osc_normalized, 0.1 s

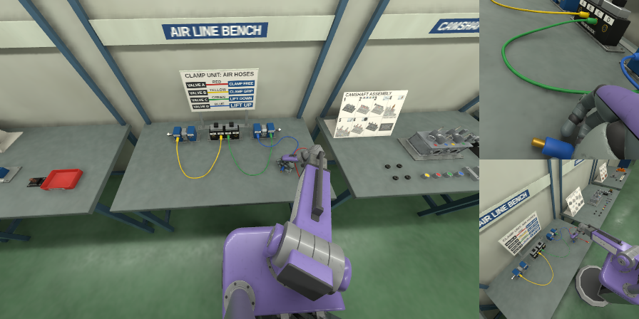R 525 -120 3, -25 22 -94, 66 75 0, 11, tips 17 26 104, 17 69 105, 6 36 87, -8 32 78, -18 32 70. Base. Camera 27 167 855, 57 -3 -82, -5 -100 0

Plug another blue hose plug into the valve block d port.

[-0.001, -0.002, -0.007, 0.002, 0.004, 0.000, 0.86, 0.000, 0.000, 0.000, 0.001, -0.010, 0.006, 0.000, 0.000, 0.000, 0.000, 0.000, 0.000, 0.000, 0.000, 0.000, 0.000, 0.000, 0.000]
